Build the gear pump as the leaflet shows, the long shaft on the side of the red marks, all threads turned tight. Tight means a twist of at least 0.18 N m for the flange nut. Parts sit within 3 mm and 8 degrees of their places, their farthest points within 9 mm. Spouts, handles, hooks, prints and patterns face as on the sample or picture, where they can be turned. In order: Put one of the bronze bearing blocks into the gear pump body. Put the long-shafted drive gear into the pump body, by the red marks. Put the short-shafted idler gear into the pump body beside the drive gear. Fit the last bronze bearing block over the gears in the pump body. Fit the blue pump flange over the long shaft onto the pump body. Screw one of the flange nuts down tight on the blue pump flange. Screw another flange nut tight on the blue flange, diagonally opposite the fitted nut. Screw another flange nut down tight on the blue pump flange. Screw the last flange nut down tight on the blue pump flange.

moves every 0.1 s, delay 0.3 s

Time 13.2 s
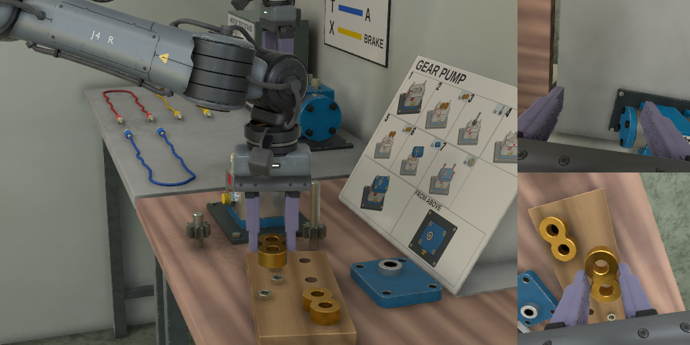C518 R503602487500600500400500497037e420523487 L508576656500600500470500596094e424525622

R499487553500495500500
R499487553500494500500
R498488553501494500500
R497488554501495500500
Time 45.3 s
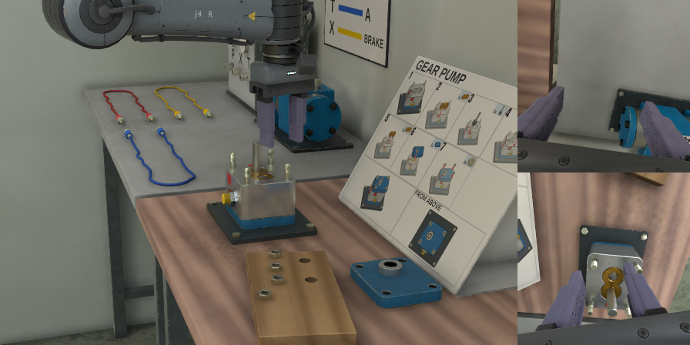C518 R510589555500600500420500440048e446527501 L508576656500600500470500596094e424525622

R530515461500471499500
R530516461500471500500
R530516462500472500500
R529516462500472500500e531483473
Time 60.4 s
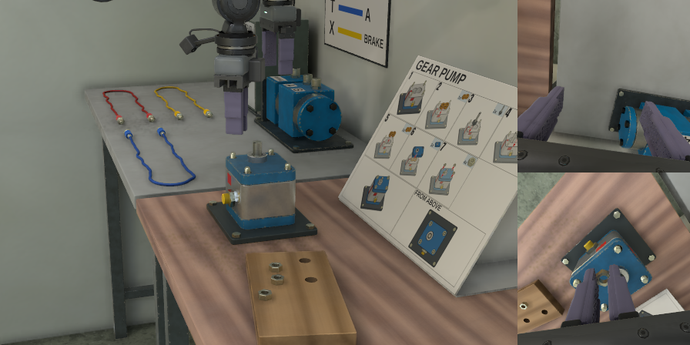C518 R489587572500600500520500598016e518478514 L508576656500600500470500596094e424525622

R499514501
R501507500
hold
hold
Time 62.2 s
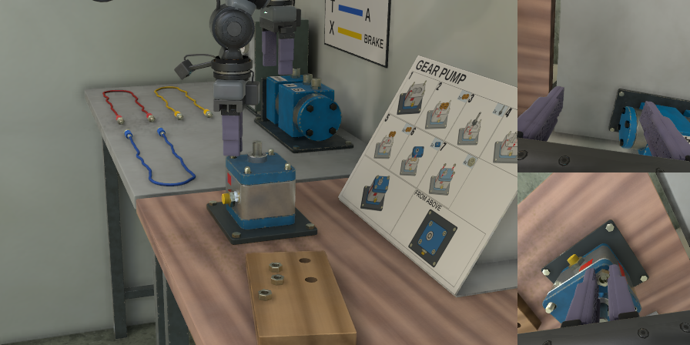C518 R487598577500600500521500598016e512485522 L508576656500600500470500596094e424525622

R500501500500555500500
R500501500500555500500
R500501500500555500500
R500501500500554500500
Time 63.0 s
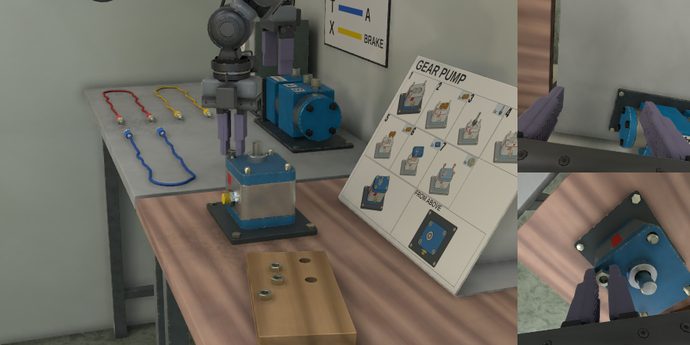C518 R487598577500600500595500469016e503500510 L508576656500600500470500596094e424525622

R500501500500554500500
R500501500500554500500
R500501500501554500500e477518493
R500501501500555500500
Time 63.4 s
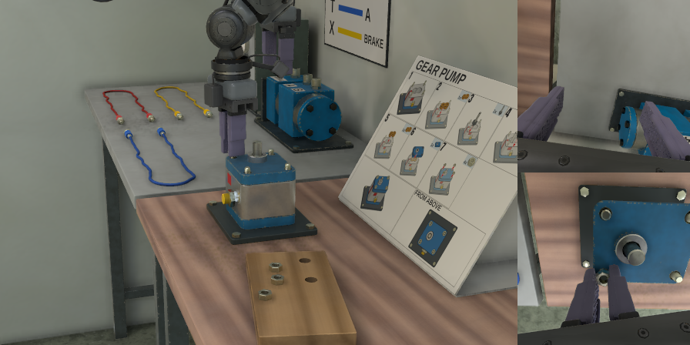C518 R487598577500600500540500408016e496507506 L508576656500600500470500596094e424525622

R500501501500555500500
R500501501501554500500
R500501501500554500500
R500501501500554500500
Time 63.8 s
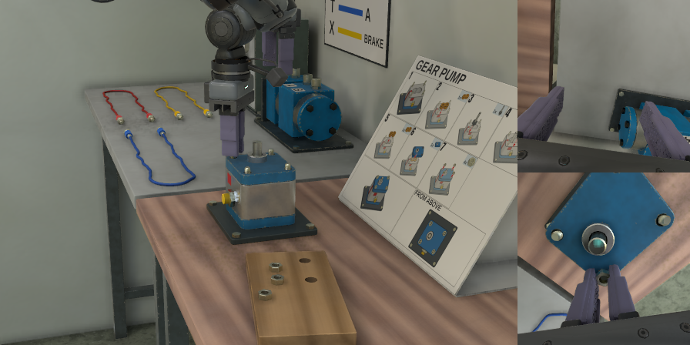C518 R487598577500600500459500409016e487515503 L508576656500600500470500596094e424525622

R500501501501555500500
R500501501500555500500
R500501501500554500500
R500501501500554500500
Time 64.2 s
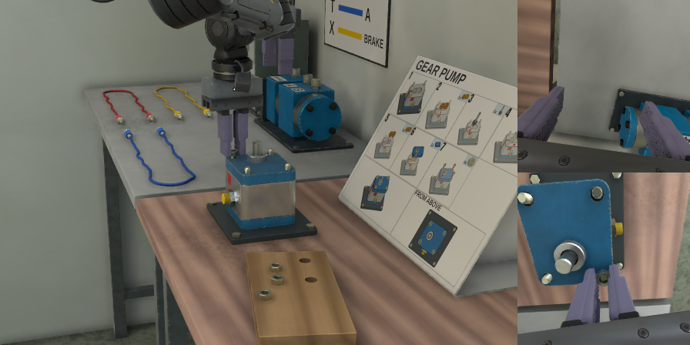C518 R487598577500600500405500469016e475521502 L508576656500600500470500596094e424525622

R500501501500555500500
R500501501500555500500
R500501501500555500500
R500501500500554500500
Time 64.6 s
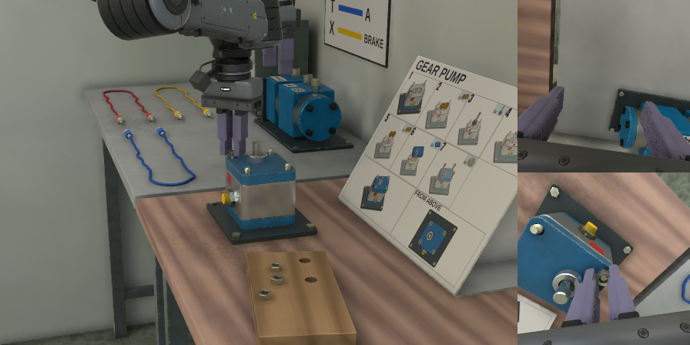C518 R487598577500600500413500550016e461525501 L508576656500600500470500596094e424525622

R500501500500554500500
R500501500500555500500
R500501500500555500500
R500501500500555500500
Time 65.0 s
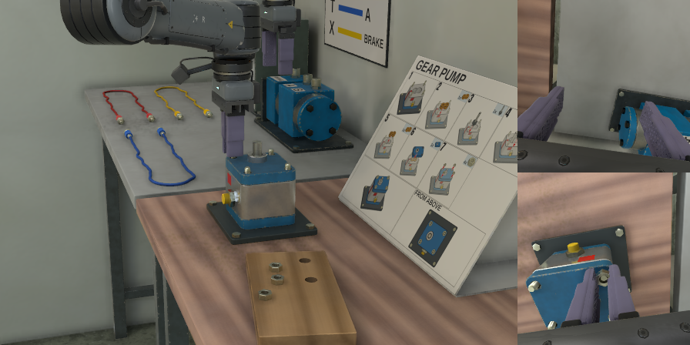C518 R487598577500600500479500598016e451527499 L508576656500600500470500596094e424525622

R500501500500554500500
R500501500500554500500
R500501500500555500500
R500501500500555500500
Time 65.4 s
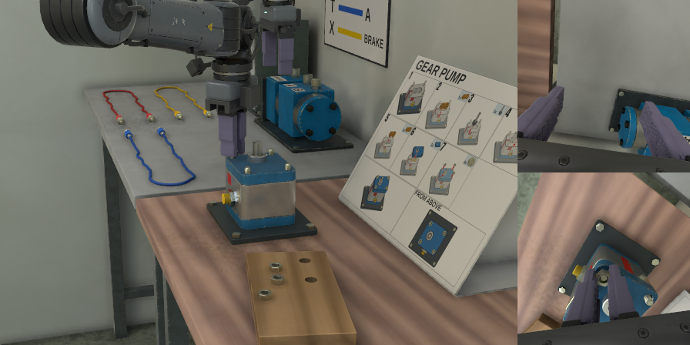C518 R487598577500600500559500580016e445527499 L508576656500600500470500596094e424525622

R500501500500554500500e497499505
R500501500500554500500
R500501500500551500510e493499516
R500501500500531500509
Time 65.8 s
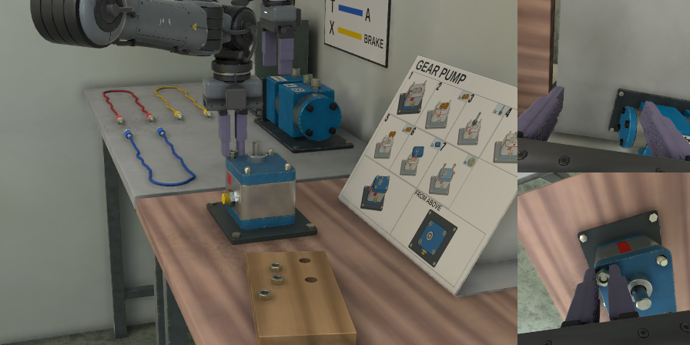C518 R487598577500600500600500510016e442527500 L508576656500600500470500596094e424525622

R500501500500510500500
hold
hold
hold
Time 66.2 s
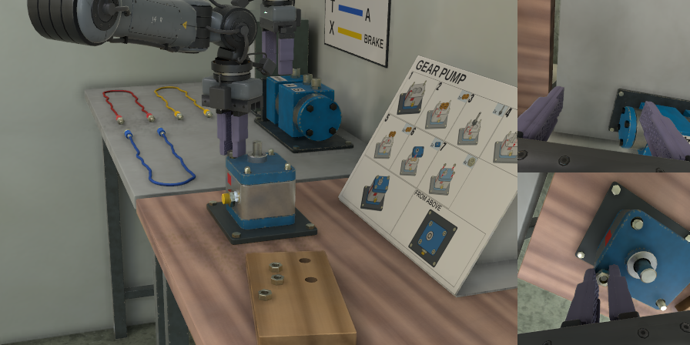C518 R487599577500600500583500445016e440527505 L508576656500600500470500596094e424525622

R500500501500500500500
hold
hold
hold
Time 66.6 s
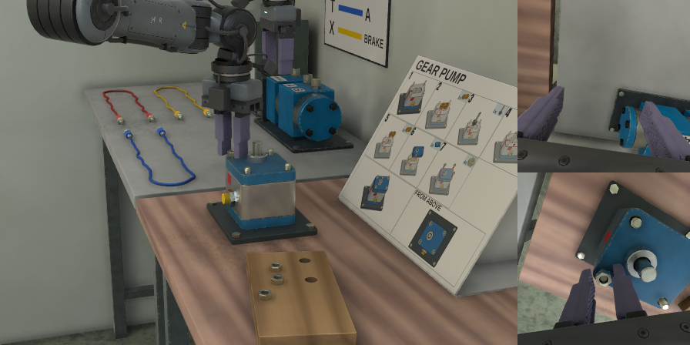C518 R487599577500600500583500444025e440527505 L508576656500600500470500596094e424525622

hold
R500499500500477500500
R500499500500453500500
R501500499500446500500
R500500499500446500500
R500500500500446500500
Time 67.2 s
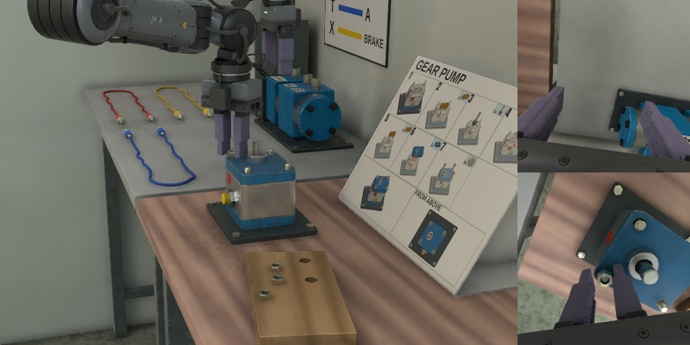C518 R487599577500600500590500456025e440527504 L508576656500600500470500596094e424525622

R500500500500446501500
R500500500500446501500
R500500500500446500500
R500500500500446500500
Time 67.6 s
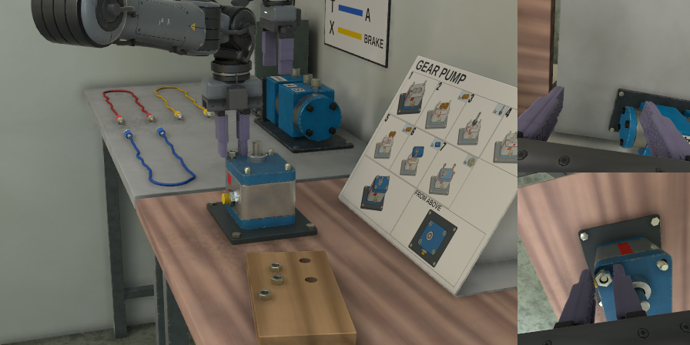C518 R487599577501600500593500538025e443527500 L508576656500600500470500596094e424525622

R500499500500446501500
R500500500500446501500
R500500501501446500500e514499502
R500500500500447500500
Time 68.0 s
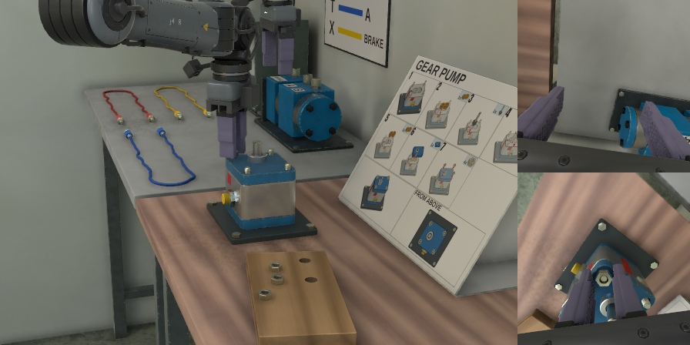C518 R487599577500600500534500594025e446527499 L508576656500600500470500596094e424525622

R500500500500447500500
R499500500500446501500
R500500500499446501500
R501500501500446500500e526495506
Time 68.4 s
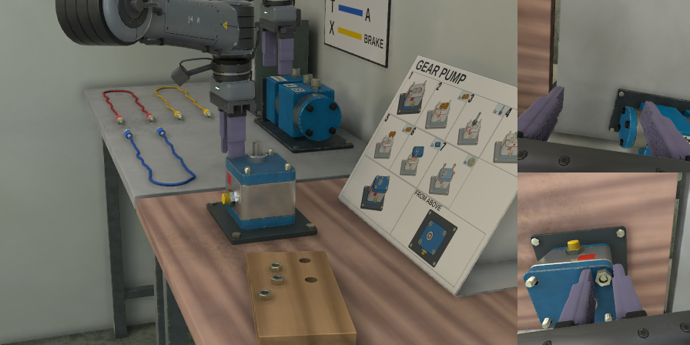C518 R487598577501600500453500588025e451527499 L508576656500600500470500596094e424525622

R500500501500446500500
R500500499500446500500
R500500500500446501500
R501500499499447500500
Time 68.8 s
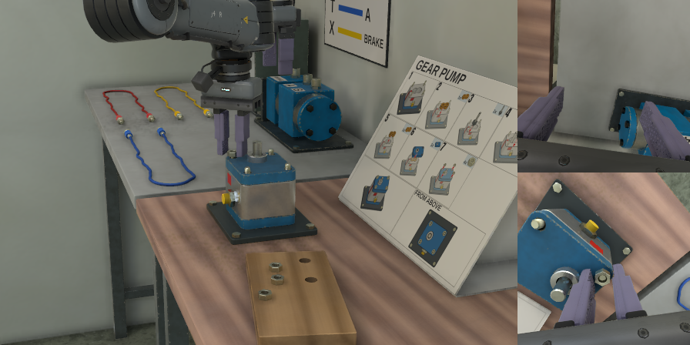C518 R487598577500600500403500524025e461525501 L508576656500600500470500596094e424525622

R500500500500446500500
R499500500500446501500
R500500500500446501500
R500500501500446500500
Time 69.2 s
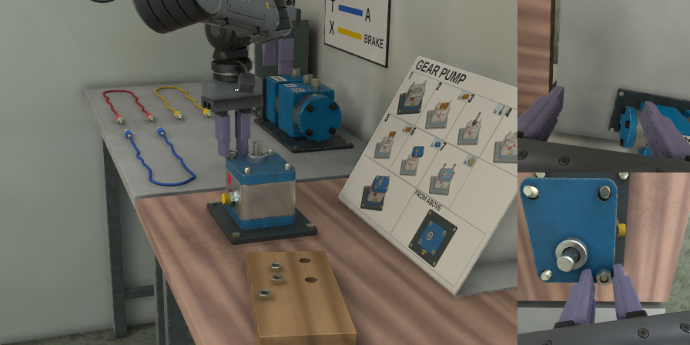C518 R488598577501600500417501444025e475521502 L508576656500600500470500596094e424525622

R500500500500446500500
R500500500500447500500
R500500500500447500500
R500499500500446500500
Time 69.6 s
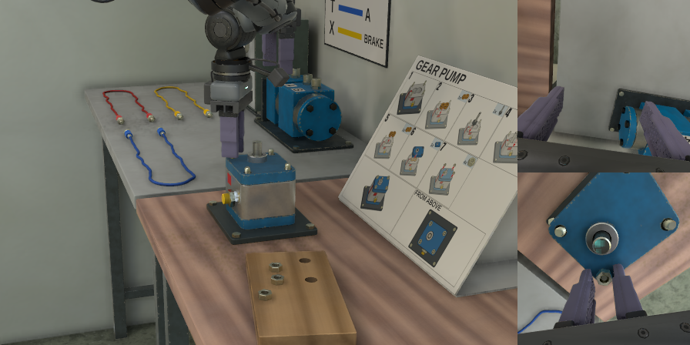C518 R487599577500600500487500401025e487515503 L508576656500600500470500596094e424525622

R500499501500446500500
R500500501500445500500
R500500500500445501500
R500500500500446501500
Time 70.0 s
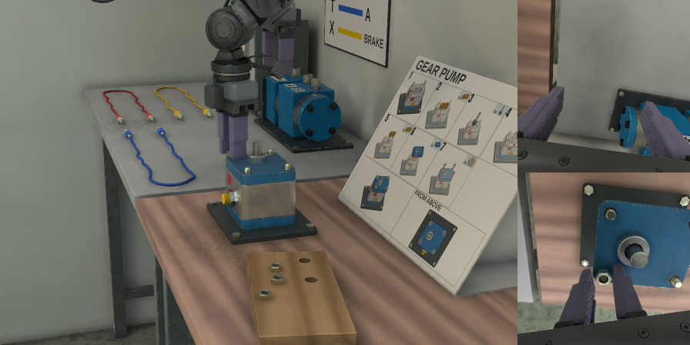C518 R487599577500600500564500423025e496508506 L508576656500600500470500596094e424525622

R500500500500446500500
R499499500500446500500e511485510
R500499500500446500500
R500500500500446500500
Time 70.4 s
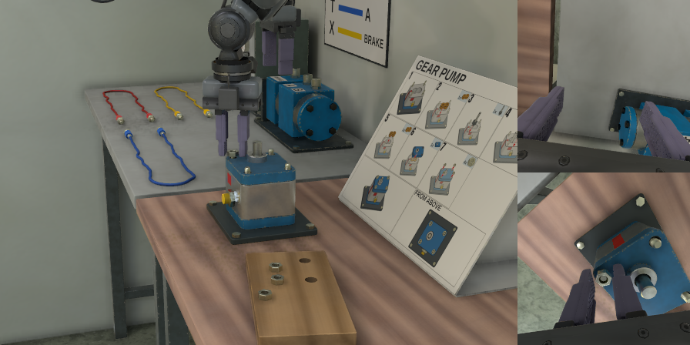C518 R487599577500600500600500497025e503500510 L508576656500600500470500596094e424525622

R500500500500446500500
R500500500500446500500
R500500500500450500500
R500500500500469501500
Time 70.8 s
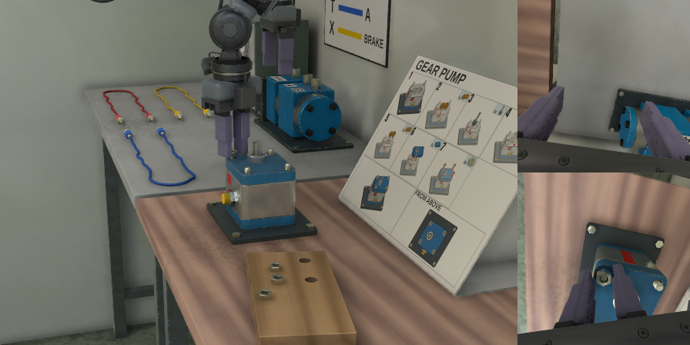C518 R487598577500600500570500572025e508493515 L508576656500600500470500596094e424525622

hold
R500500500500499500500
R500500501500500500475
hold
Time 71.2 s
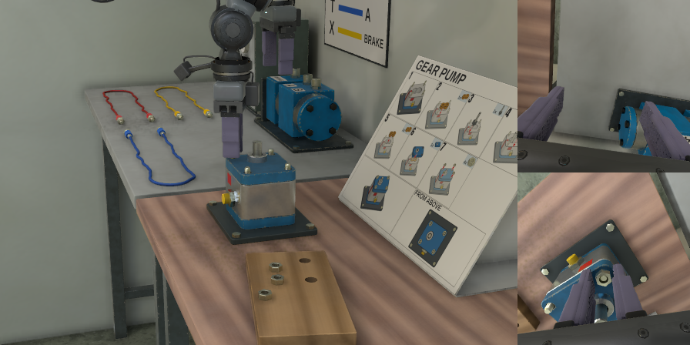C518 R487599577500600500509500600025e512486521 L508576656500600500470500596094e424525622

hold
hold
hold
hold
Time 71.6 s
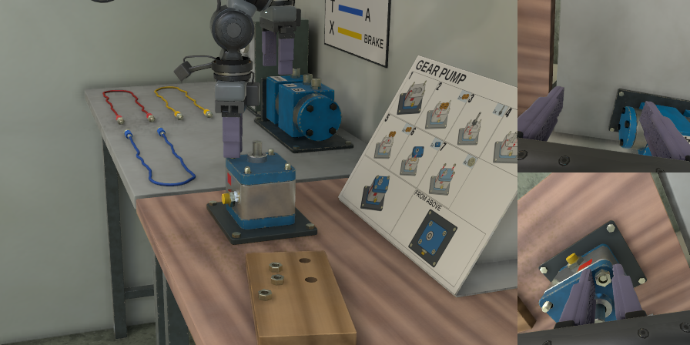C518 R487599577500600500507500600018e512486521 L508576656500600500470500596094e424525622

R500500500500523500500
R500500500500547500500
R500500500500554500500e490521483
R500500500500554500500
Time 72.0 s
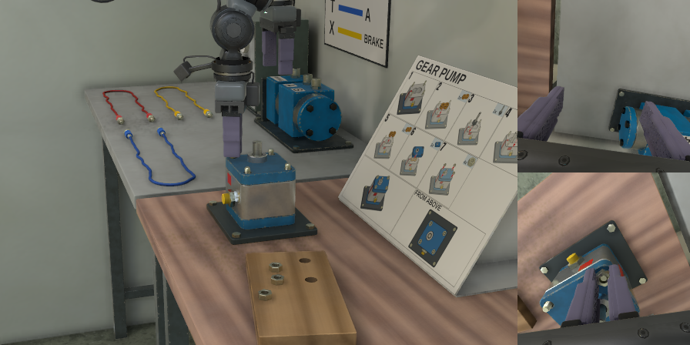C518 R487599577500600500512500599016e512486521 L508576656500600500470500596094e424525622

R500500500500554500500
R500500500500554500500
R500500500500555500500
R500500500500555500500
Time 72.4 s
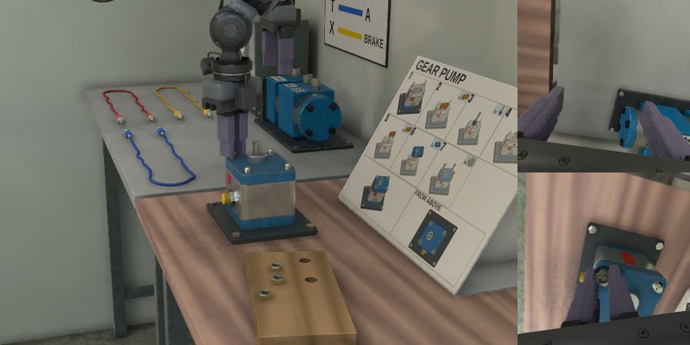C518 R487599577500600500581500558016e508494514 L508576656500600500470500596094e424525622

R500500500500554500500
R500500500500554500500
R500500500500554500500
R500500500500554500500
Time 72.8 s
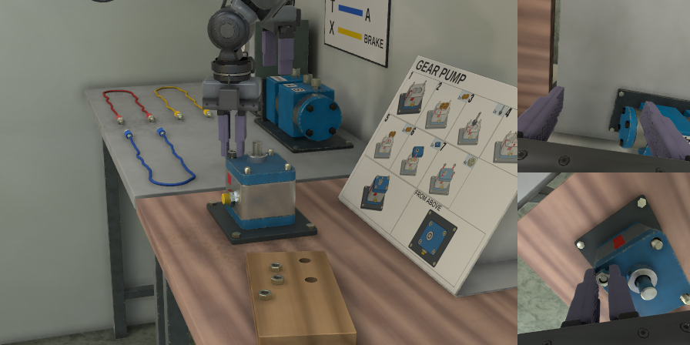C518 R487599577500600500598500479016e502501509 L508576656500600500470500596094e424525622

R500500500500555500500e479517493
R500500501500554500500
R500500501500554500500
R500500501500554500500
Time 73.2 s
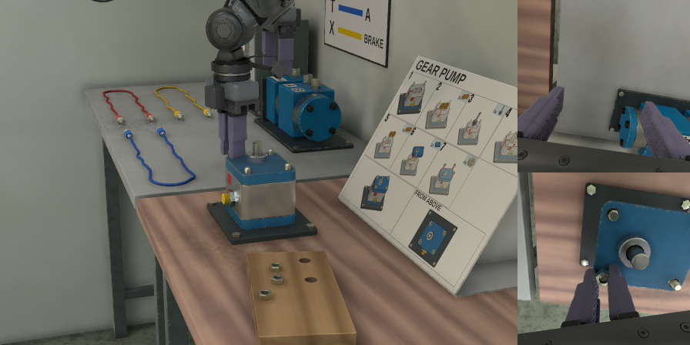C518 R487599577500600500550500413016e495508505 L508576656500600500470500596094e424525622

R500500500500554500500
R500500500500554500500
R500500501500555500500
R500500501500555500500
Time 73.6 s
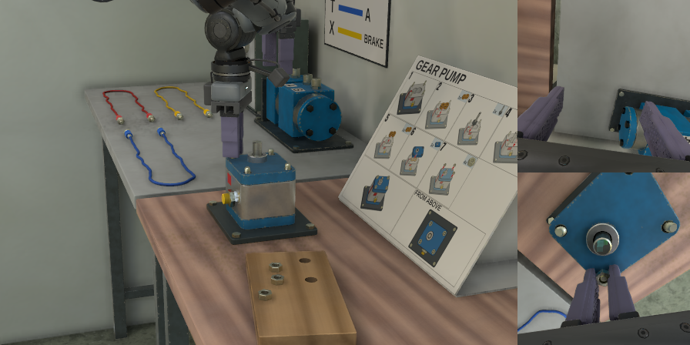C518 R487599577500600500469500405016e486515503 L508576656500600500470500596094e424525622

R500500501500554500500
R500500501501554500500
R500500501501554500500
R500500501500554500500
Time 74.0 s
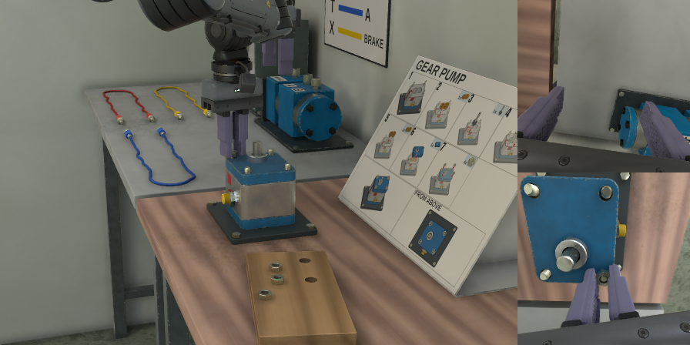C518 R487599577500600500408500460016e474521502 L508576656500600500470500596094e424525622

R500500501500554500500
R500500500500554500500
R500500500500554500500
R500500500500554500500
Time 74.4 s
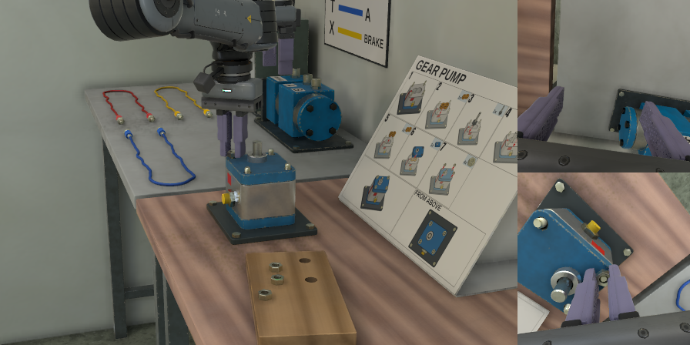C518 R487599577500600500409500541016e460525501 L508576656500600500470500596094e424525622

R500500501500554500500
R500500501500554500500
R500500500500554500500
R500500500500554500500
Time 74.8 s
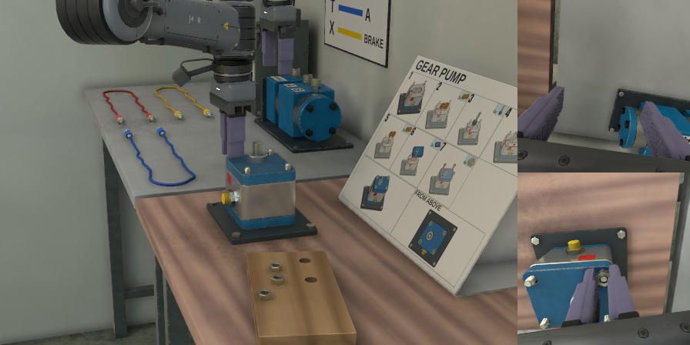C518 R487599577500600500470500595016e451527499 L508576656500600500470500596094e424525622

R500500500500554500500
R500500500500553500500
R500500500500553500500
R500500500500554500500
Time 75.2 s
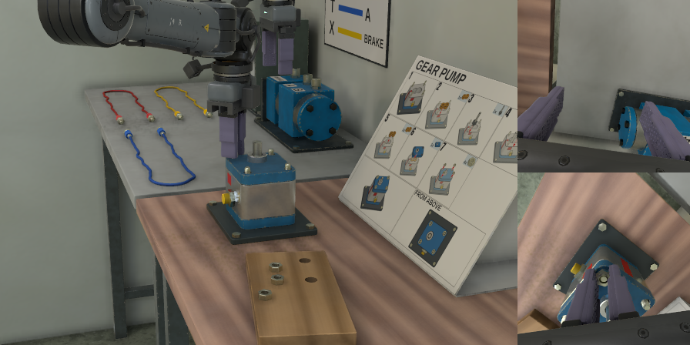C518 R487599577500600500551500586016e445527499 L508576656500600500470500596094e424525622

R500500500500554500500e497500505
R500500500500554500500
R500500500500554500500
R500500500500550500510
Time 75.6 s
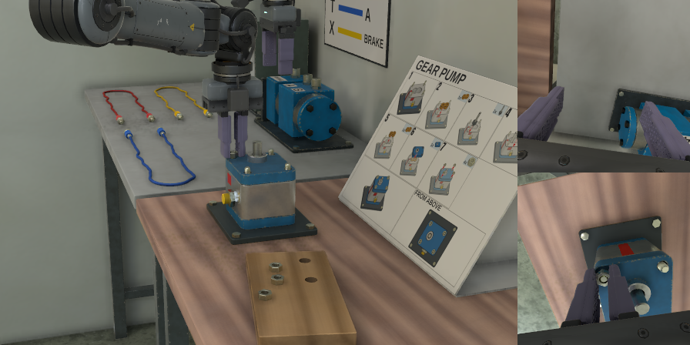C518 R487599577500600500598500520016e442527501 L508576656500600500470500596094e424525622

R500500500500531500509
hold
hold
hold
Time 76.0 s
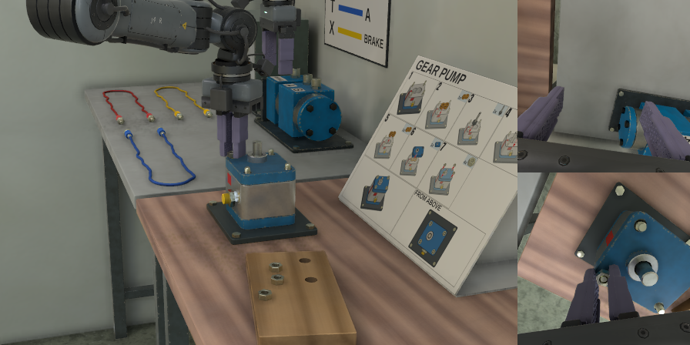C518 R487599577500600500585500447016e440527505 L508576656500600500470500596094e424525622

hold
R500499501500500500500
hold
R500500500
hold
